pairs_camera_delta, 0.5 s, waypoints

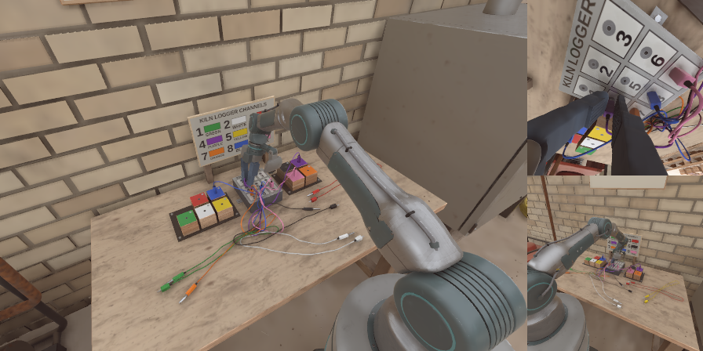R -60 30 1024, -20 90 40, 67 42 -61, 13. Base. Camera 760, -3 -77 -64

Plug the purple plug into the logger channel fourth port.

position x=+4 y=+18 z=+10 rotation rx=+3.4 ry=+2.2 rz=-3.5 grip=-6 | base forward=+0 left=+0 turn_left=+0.0
